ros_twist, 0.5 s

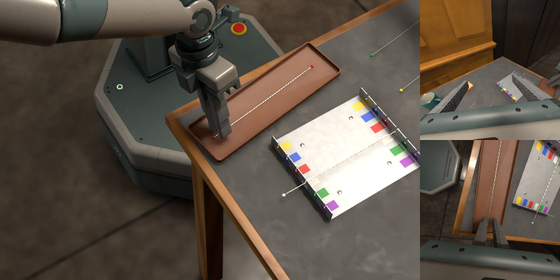R 480 -214 27, 28 5 -96, 95 15 29, 15. L 570 197 273, 73 -50 -46, -54 -84 7, 128. Camera 1046 -565 1095, -44 26 -86, 52 85 -1

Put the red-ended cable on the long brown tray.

right_twist: {linear: {x: -0.050, y: -0.010, z: 0.166}, angular: {x: 0.00, y: 0.00, z: 0.00}}
right_gripper: {position: 0.056}
left_twist: {linear: {x: -0.001, y: 0.000, z: 0.000}, angular: {x: 0.00, y: 0.00, z: 0.00}}
left_gripper: {position: 0.128}
